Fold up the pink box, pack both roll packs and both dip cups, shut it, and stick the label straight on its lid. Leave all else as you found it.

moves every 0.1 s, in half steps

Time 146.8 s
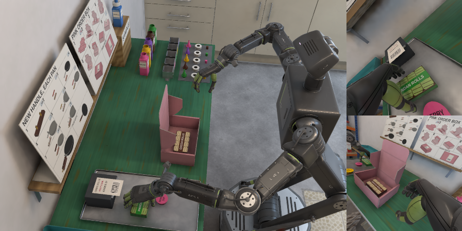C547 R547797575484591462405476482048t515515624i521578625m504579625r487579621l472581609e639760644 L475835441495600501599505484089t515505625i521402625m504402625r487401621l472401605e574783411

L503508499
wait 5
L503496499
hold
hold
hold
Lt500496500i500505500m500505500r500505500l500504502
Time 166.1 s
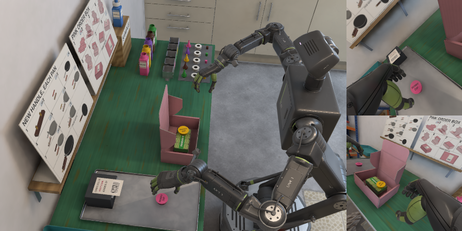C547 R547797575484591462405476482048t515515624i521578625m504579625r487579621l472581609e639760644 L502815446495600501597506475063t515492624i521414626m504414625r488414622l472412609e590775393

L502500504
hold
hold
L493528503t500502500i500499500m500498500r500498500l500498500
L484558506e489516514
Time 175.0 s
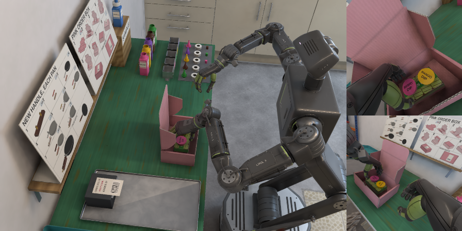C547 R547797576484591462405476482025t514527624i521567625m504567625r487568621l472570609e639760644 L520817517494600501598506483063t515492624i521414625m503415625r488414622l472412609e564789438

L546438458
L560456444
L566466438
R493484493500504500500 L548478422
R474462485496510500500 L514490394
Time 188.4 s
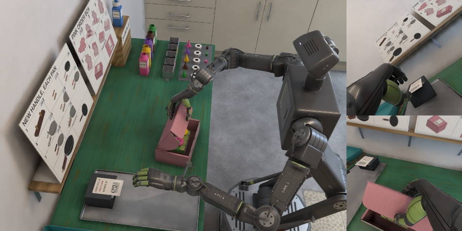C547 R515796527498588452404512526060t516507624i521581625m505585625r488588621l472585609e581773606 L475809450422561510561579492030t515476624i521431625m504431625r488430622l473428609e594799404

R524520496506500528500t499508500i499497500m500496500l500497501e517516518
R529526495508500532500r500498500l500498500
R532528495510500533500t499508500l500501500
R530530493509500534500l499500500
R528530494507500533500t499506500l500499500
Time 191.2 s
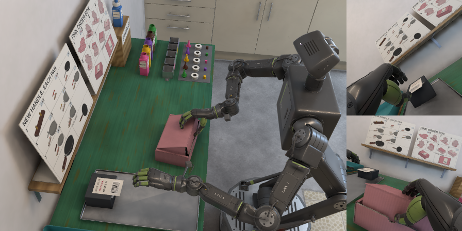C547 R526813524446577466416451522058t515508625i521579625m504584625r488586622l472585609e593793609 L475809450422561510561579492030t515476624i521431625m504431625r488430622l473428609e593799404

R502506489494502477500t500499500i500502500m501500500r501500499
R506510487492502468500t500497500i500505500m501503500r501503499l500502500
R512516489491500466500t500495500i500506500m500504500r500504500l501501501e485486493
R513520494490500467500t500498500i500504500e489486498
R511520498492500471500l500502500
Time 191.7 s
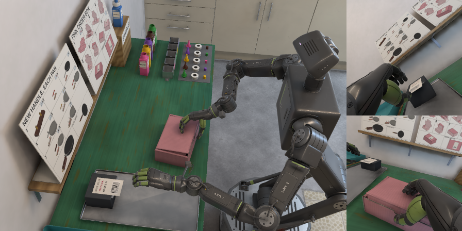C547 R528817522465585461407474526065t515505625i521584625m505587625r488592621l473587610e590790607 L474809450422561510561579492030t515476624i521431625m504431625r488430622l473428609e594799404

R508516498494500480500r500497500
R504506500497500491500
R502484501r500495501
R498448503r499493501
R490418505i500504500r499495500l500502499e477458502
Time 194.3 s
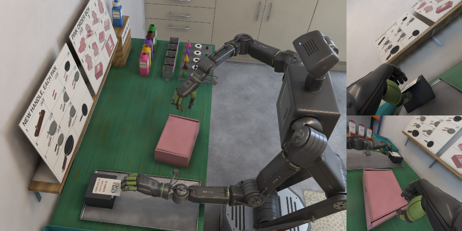C547 R522802550493598480414485451031t515521625i521568626m504566626r488569621l473590609e597765627 L461821451415551511551586493030t515476624i521431625m504431625r488431622l473428609e589819444

R495510526512470508500t500505500i500494500m500494500r500496500 L476498501e468486546
R496508524512468508500t500505500i500494500m500494500r500496500 L476498501501500503500
R496508524512468508500t500505500i500494500m500494500r500496500 L477496499
R496508524510470507500t500505500i500494500m500494500r500496500 L478496500
R499504513507482504500t500505500i500494500m500494500r500496500 L487496501
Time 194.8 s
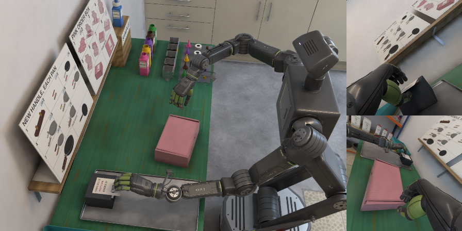C547 R520805557491599489433486428014t515528625i521559626m504557626r488563621l472590609e598766628 L454821452414550511549587493030t515476624i521431625m504431625r488431622l473428609e581814452

Rt500505500i500494500m500494500r500496500
R503498499500498500500t500505500i500494500r500496500
Rt500505499m500497499r500496500
Rt500505499i500497499r500496500
Rt500505500r500496500
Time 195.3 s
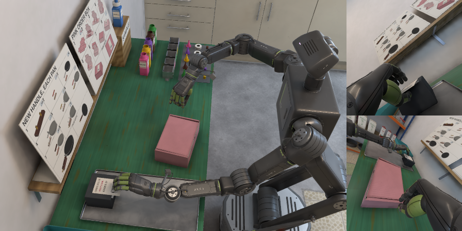C547 R520806558491599489435486425000t515535624i521551626m504551625r488557621l472590609e598766627 L453821453414550511549587493030t515476624i521431625m504431625r488431622l473428609e581813453

Rr500495500
R502498497t500503500r500495500 L502496497
Rt500505500 L503496495
R502498497t500503499i500498500
Rt501515494i499492497m501496498
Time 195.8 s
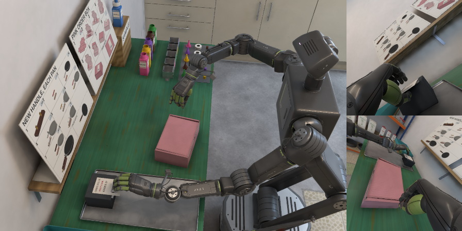C547 R520806558491599489435486425000t515540625i521552626m504550625r488551621l472590609e598766627 L453821452414550511549587493030t515476624i521431625m504431625r488431622l473428609e581813452

Rt503527487i498484493m501493497l500499500
Rt504530485i498482491m501492496
Rt503520491i499487494m500495498l500499500 Lt500496500i500505500m500505500r500505500l500505500
Rt502509496i501492497m500498499l500499500
Rt501500499i500497499m499500500 Lt500496500i500505500m500505500r500506500l500505500
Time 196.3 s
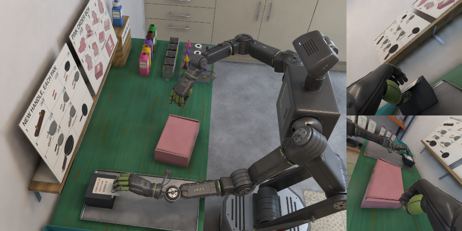C547 R520806558491599489435486425000t514545623i521552626m504549625r488551621l472589609e598766627 L453821452414550511549587493024t515473624i521434625m504435625r488434622l472432609e581813452

Rt500498499i501498499m499501500l500499500 Lt500496500i500505500m500505500r500506500l500505500
Rl500499500 Li500505500m500505500r500506500l500505500
Lt500497500i500505500m500505500r500506500l500505500
Rt500501500l500499500 Lt500496500i500505500m500505500r500506500l500505500
Rm501500500 Li500505500m500505500r500506500l500505500
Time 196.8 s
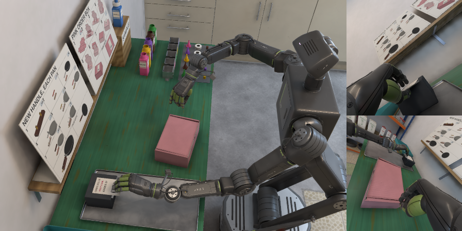C547 R520806558491599489435486425000t514541622i522551625m503550625r488551621l472587609e598766627 L453821452414550511549587493012t515468624i521441625m504442625r488443622l472439609e581813452

Lt500496500i500505500m500505500r500506500l500505500
Ri499498500m501499500l500499500 Lt500496500i500505500m500505500l500505500
Rt501502500m500499500 Lt500496500i500505500m500505500l500505500
Lt499496500m500503500
Ri500497499l500499500 Lt499495500
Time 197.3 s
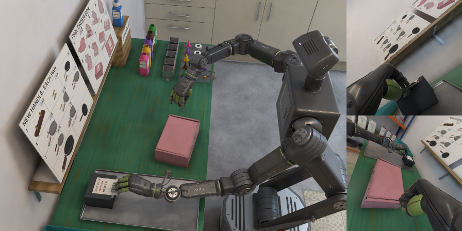C547 R520806558491599489435486425000t515541623i521551626m504550625r488551621l472586609e598766627 L453821452414550511549587493000t515463625i521448626m504449626r488449622l472447609e581814452

Lt500498499i500502499r500504500l500504500
Lt501494497i499505498m500503498l500504500
Lt501490496i499507497m500504498
Lt501488496r500503499
L506490499501500503500
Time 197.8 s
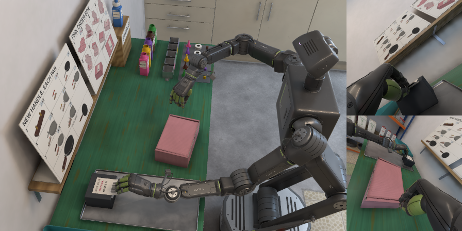C547 R520806558491599489435486425000t515541623i522551626m504550625r488551621l472585609e598766627 L453821452414550511549587493000t515462624i521450625m504449625r487451623l472451609e581813452

L510476499502500508500
Rt501503499 L513464499503500514500
Rt501503500i499497499 L516460498502500516500t501491497i500507498r501502499
L528454497502500516500t501495499i500505499m500502499
L554438494502500516500
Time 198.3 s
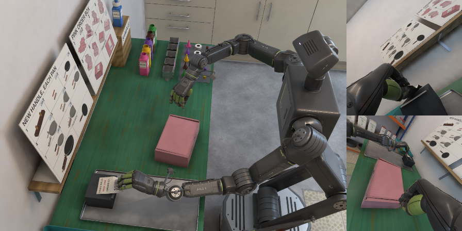C547 R520806558491599489435486425000t515541624i521551626m504550625r488551621l472585609e598766627 L457812452409540512539592495000t515460624i522449626m504450625r488454621l472451609e584816454

Rt501503499 L577434500503502514500t501495498i499505498
L590440515501504513500e572542473
L591456535502508508500t502493498i499505498
Ri500497499 L591474551502510504500t502491498i499506498
L590486560502512501500t502491497
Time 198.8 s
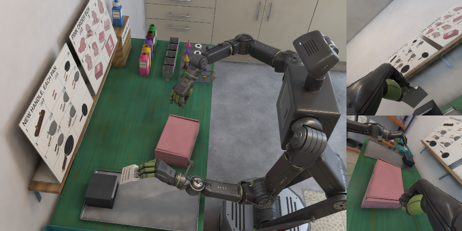C547 R520806558491599489435486425000t515542624i521551626m504550625r488551621l472585609e598766627 L479798457406531516530595495000t515460624i521449626m504450625r488454621l472451609e604826443

L590488563500512500500t502490497i499508497m501503499
L591488561500512500500i499509497m501504499
L591488561502512501500
L584492569500510500500
L572498580498508499500
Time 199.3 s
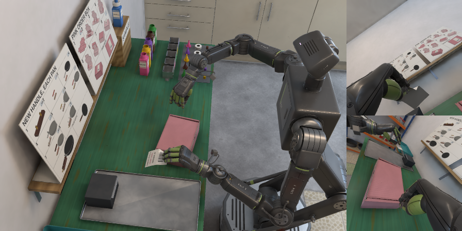C547 R520806557491599489435486425000t515542624i522551626m504550625r488551621l472585609e598766627 L503796475408531525530595492000t515461624i521451625m505451626r488454621l472451609e617824423

L558506590499504497500
L545512596499502497500t503491497i499505498
L538516599499502497500t503492498i499504499m500502499e499522557
L537516600499500497500e500520562
L538516599498500496500
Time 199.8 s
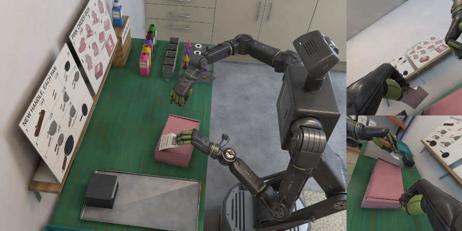C547 R520806558491599489435486425000t515542624i522551626m504550625r488551621l472585609e598766627 L515800502410534526533594490000t514460624i521450626m505451626r488454621l472451609e619829434

L538516599499500494500i500506498
L538528584498502489500t503491497i500507497m500503498e497510546
L535546556495502482500t503493498i500506498e489500510
L528552527492500478500t503492497i499506497e491498492
L520542506495500482500t503491496i499507497e499498490
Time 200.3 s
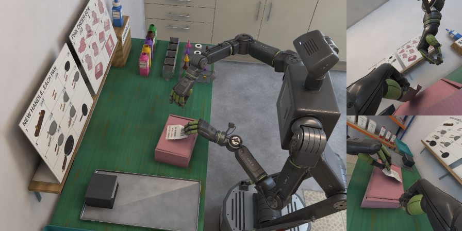C547 R520806558491599489435486425000t515542624i522551626m504550625r488551621l472585609e598766627 L524810521415546525544589486000t515460624i522450626m504451625r488454621l472451609e619831444

L512524496498500489500t504490496i499508497
L507510497499500494500t503493498i499506498m500502499
Rt500502499
L501498498
hold
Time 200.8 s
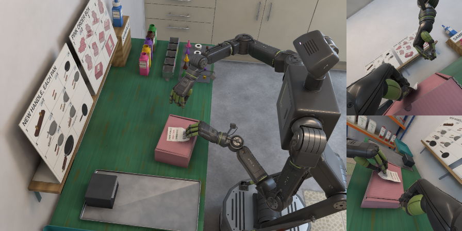C547 R520806558491599489435486425000t515542624i522551626m504550625r488551621l472585609e598766627 L526814521417551524549586485000t515460624i522450625m504451625r488454621l472451609e620831443

hold
hold
L500498496
hold
hold
hold
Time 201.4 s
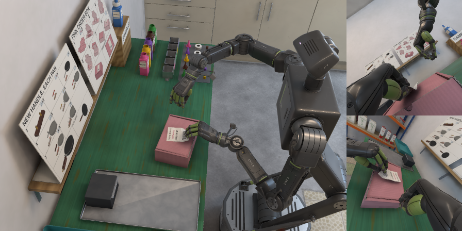C547 R520806558491599489435486425000t514541624i522551626m504550625r488551621l472585609e598766627 L526814521417551524549586485000t515460624i521450626m504451625r488454621l472451609e619831443

R494502480t501503499 L500498496500510500500
R486504460502502501500i499497499 L499498494500520500500
R480506449 L494498491500522500500
R482504450 L494496491501522498500
R487506461 L498498496499514494500
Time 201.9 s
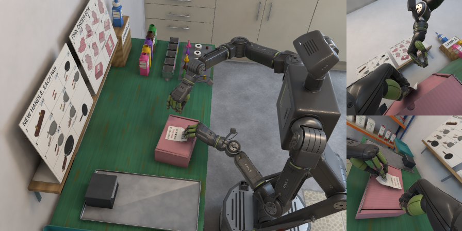C547 R516807548491599490434486426000t514542623i521551626m504550625r488551621l472585609e592767621 L525814520422551536546586478000t515460624i521450626m504451625r488454621l472451609e615827434

R491504470 L500502500495504490500
R493504474 L502506501493500488500t504493498
R494504477i500497499e483500482 L503506499493500488500
R496502483e491494492
Re498496499
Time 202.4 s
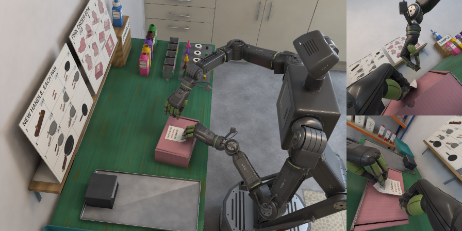C547 R514809542491599490434487426000t514542623i521551626m504550625r488551621l472585609e587767617 L525815520428559536553580473000t515460624i521450626m504451625r488454621l472451609e609825430

hold
R503498499
hold
L500498500
R498502482
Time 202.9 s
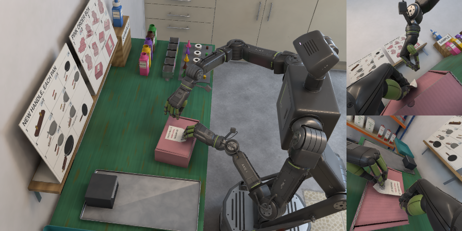C547 R513809542491599490434486426000t514542623i521551626m504550625r488551621l472585609e587767617 L525816520428560535553580473000t516460624i521450626m504451625r488454621l472451609e609825430

R488510452 L500498500500502500500
R481520433
R480524428 L499498497500504500500
R485526443
R494524472t501502499
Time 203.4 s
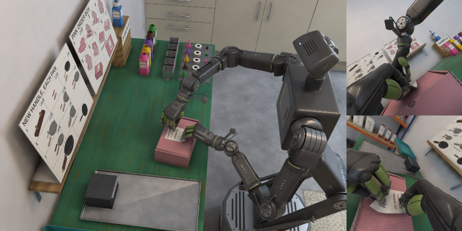C547 R509815526491599490434487426000t514542623i521551626m504550625r488551621l472585609e579771605 L524816520429560537553580472000t516460624i521450626m504451625r488454621l472451609e608824429

R503524495
R503524502
R503520502
Rt502515495i499491496m500496498l500499500 Lt502491497
Rt504528487i498483492m501493496l500498500 L500500500t502490497i499506498
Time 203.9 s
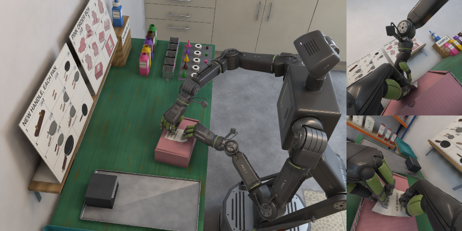C547 R509818526491599489434486426000t515542623i521551626m504549625r488551621l472584609e580773604 L525815520429560537553580472000t517461624i521451625m504450625r488453622l472451609e608824429

Rt505534482i497480490m501491495l500498500 Lt502488496i499507498r500502499
Rl500498500
Rt506529483l500498500
Ri497480490l500498500
R504512500l500498500 L500500500
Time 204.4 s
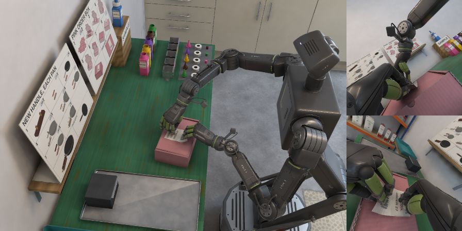C547 R508819526490599489434485426000t514548622i522550625m504549624r488551621l472581609e580773604 L525815520429560537553580472000t516461624i521451625m504450625r487454621l472451609e608824429

Rl500498500
Rl500498500
Rl500497500
Rt505525485i498482491m500493496
Rt503517490i499487494m500495498 L499500502t501491497i499505498
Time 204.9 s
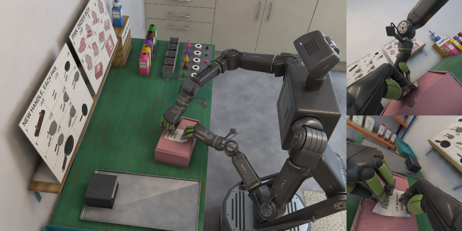C547 R509819526490599489434485426000t514548622i521550625m504549624r488551621l472577609e580773604 L525816520429560537553580472000t516461624i521451625m504450625r487454621l472451609e608824429

R502512501501494498500t502509495i500492497m500498500l500499500 L501498506500494500500t500497499i500502499m500501499r500501500
R503512502501488498500t501500499i500497499m500501501 L502496508500488500500t500501500i500499500m500499500r500499500l500499500
Rt500495501i499501501m499503502 Lt500503500i500497500m500497500r500496500l500496500
Rt500497500 Lt501505500i500493501m500495500r500495499l500495500
L503498502t501516500i500484501m500482501r500482500l499479501
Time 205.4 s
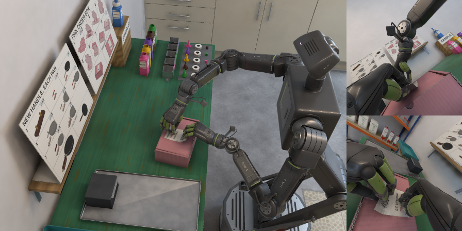C547 R508819526491599489438485423000t514543622i523550626m503548624r488551621l472576609e579773604 L525815521427560533554580474002t514464624i521448625m504448625r487450621l473448609e609826433

Rt501511495i499493497m500499500l500499500 Lt502517499i500484501m500485500r500485501l500483500
Rt503525488i497486493m501495498l501498500 Lt502515499i500490500r501490500
Rt505531483i497482490m501493496l501497500 Lt501509499i500496499r500494500l501496499
Rt505528484i497483491
Rt505526485l500498500 L515494491r500497500
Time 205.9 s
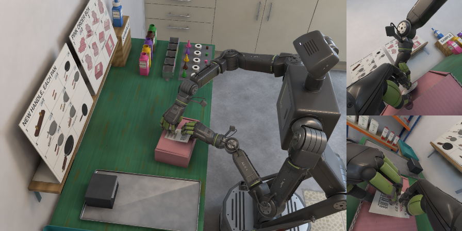C547 R508819525491599488438485423000t513549620i521549625m502548623r488551621l473574609e579773604 L524815521427560533554580474032t515479623i521433625m504433625r487433622l473430609e609826433

Ri499482491l500498500 L537490469499502497500t500504500
L540486445498506496500t500501501
Rt507526486i499481491l500498500 L527482429497510493500t500493501e500454405
Rt506519490i500485494m502494498 L512482422497512491500t500491501
Rt504511494i500490496m502496499 L506482421495514490500
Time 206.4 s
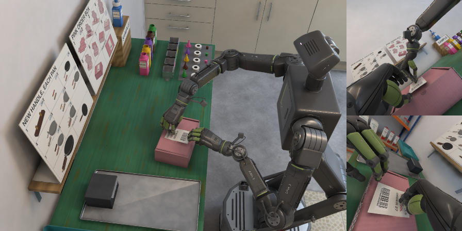C547 R508819526491599488438485423000t512550620i521549625m502549624r488551622l473571609e579773604 L532812509431563536555578470032t516480624i521433625m504433625r488432622l473430609e611817414

R509504501501502498500t502503497i501495498m501499500 L493484426493514488500
R519488496501508498500t502495500i503500500m501501501e502484511 L464490438491506485500
R532478492500510500500t500493501i501501500m500501501 L442494446488500482500
R544480488 L436496449486500481500
R544496488500502500500t499495501i500501500m500502501 L449494457489500484500
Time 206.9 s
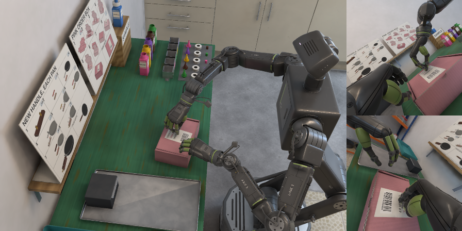C547 R513816524491599489434486426000t514546620i523550625m503549624r488551621l473571609e581771607 L524810491443574535563567460027t516474624i521433625m504433625r488432622l473430609e602796396

R526510493i500501501 L475496479
R511516498 L496498495
R504518500
R504514500t500503499i499496499m500499500
Rt501516493i498489495m500495498l500499500
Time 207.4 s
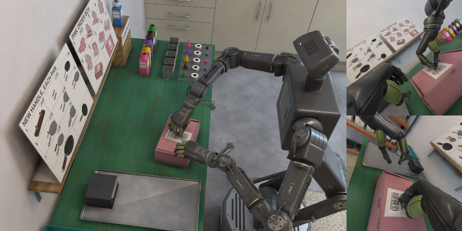C547 R517819522490599489434485426000t513543620i523551626m503550624r488551621l473571609e582773607 L519810487448579533566562458027t516474624i521433625m504433625r488432622l473430609e600792395

R506504502t501513495i498491496m500497499 L492496495499500497500
R509490501t500502499i499498499m500499500 L474494478495500492500
R517482499t500495502i499502501m501500501 L459490464490498489500
R526480493 L455488459492498487500
R534486491 L456488457492500487500
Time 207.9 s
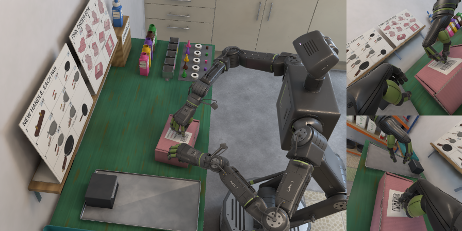C547 R521816522491599489434486426000t513543621i523550626m503550626r488551621l473570609e582772609 L511809480454584529571555456027t516474624i521433625m504433625r488432622l473430609e596784393

R537492491 L456486457492500487500
R532500492 L465488466494498491500
R518510495t499500500 L482492484
R507518500m500499499 L497498498499500497500
R504518500i499499499
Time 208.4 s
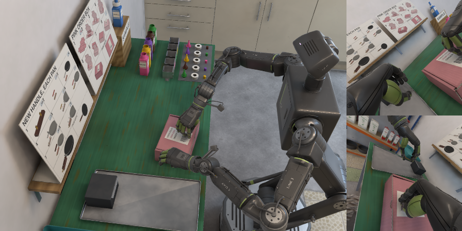C547 R526818519491599489434486426000t513543621i522550626m503550626r488551621l473570609e583774610 L504807473460588525575547453027t516474624i521433625m504433625r488432622l473430609e592776392

R503514502e500500500
R503508502t499500501
Ri500499500
hold
Ri500498500
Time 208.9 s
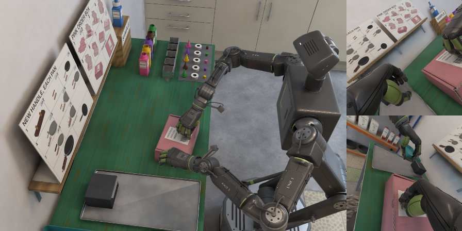C547 R526819519490599489434485426000t512543622i522551626m503550624r488551621l473570609e583774610 L504807473460588525575547453027t516474624i521433625m504433625r488432622l473430609e592776392

hold
Ri499498499
Ri499498499
Rt501511495i499492497m501497499l500499500
Rt504524488i498486494m501493497 L502498504
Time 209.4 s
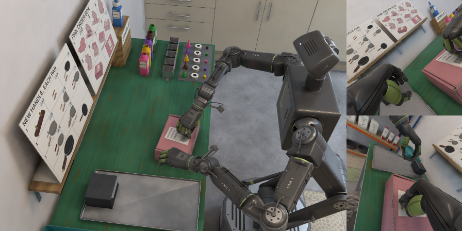C547 R526819519490599489434485426000t512543622i521548625m503550624r488551621l473570609e583774610 L504807473460588525575547453027t516474624i521433625m504433625r488432622l473430609e592776392

Rt506532483i498482491m501491496l500498500
Rt506530484m501491495l500498500
Ri498484491l500498500 L503496502
Rm503491496l500498500
R500502507i499485492
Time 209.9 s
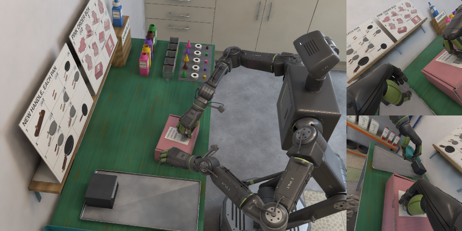C547 R527819519490599489434485426000t511549620i520545624m502550624r488551621l472567609e583774610 L504807473460588525575547453027t516474624i521433625m504433625r488432622l473430609e592776392

R503470528498506499500t506515492i500496497m502498498r499506501l500502500
R506436554494514501500t503488502i501517503m500513501r499513501l500509500
R508428579491524503500t502469504i503531503m499525502r500523501l500513500
R511448597487530501500t501464504i501527502m500524501r500523499l501511500
R511462607486532503500t500474502i500518500m501516500l500507500 L503498502
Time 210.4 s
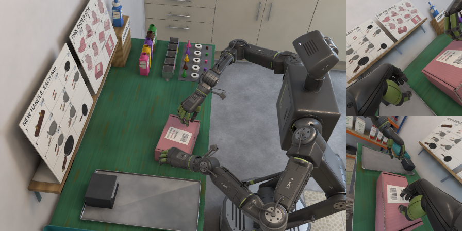C547 R528807535487598485423480439032t514525624i523572627m502573627r487572622l472579609e593769622 L504807473460588525575547453027t516474624i521433625m504433625r488432622l473430609e592776392

R510470609486534503500t500489500i499508499m502507499l500503500
R513474609486534503500i499504499e585484560
R518478609486532503500t501499500e589482553
R523484612486532503500e597482549
R523488608488532504500i499500500e594478539
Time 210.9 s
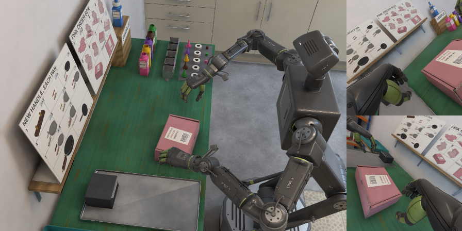C547 R531800565478595477410471468051t514514624i522580626m504580626r487579621l472582609e618765638 L504808474460588525575547453027t516474624i521433625m504433625r488432622l473430609e592777392

R515492569491520503500e561484523
R506496523e523494508
Re500500500
R498498499
hold
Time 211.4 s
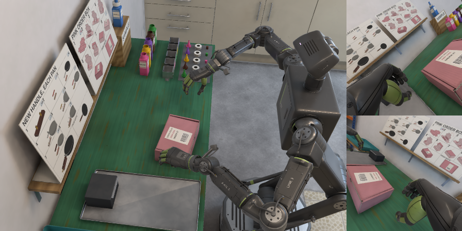C547 R533800574474594475408469478051t514514624i521580626m504580626r487579621l472582609e626763641 L504808474460588525575547453027t516474624i521433625m504433625r488432622l473430609e592777392

hold
hold
hold
hold
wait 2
R503498499500502500500
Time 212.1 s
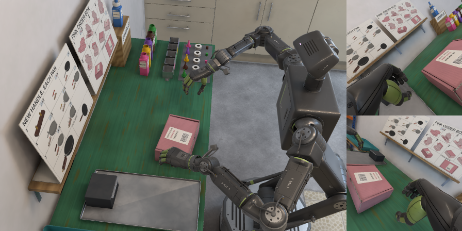C547 R533800574474594476408469478051t514514624i521580626m504580626r487579621l472582609e626763641 L504807474460588525575547453027t516474624i521433625m504433625r488432622l473430609e592777392

hold
hold
hold
hold
hold
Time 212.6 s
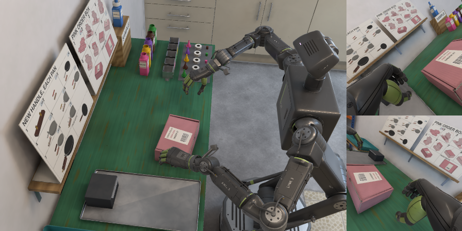C547 R533800574474594476407469478051t514514624i521580626m504580626r487579621l472582609e626763641 L504807474460588525575547453027t516474624i521433625m504433625r488432622l473430609e592777392

done
